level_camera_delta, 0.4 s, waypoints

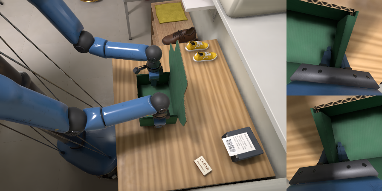R 37 842 305, 0 100 0, -8 0 100, 24. L 19 844 545, 0 100 0, -7 0 100, 24. Base. Camera 868, -4 88 48, 100 4 0

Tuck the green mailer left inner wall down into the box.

R499470500500500496506 L500470500500500495506 B500500500
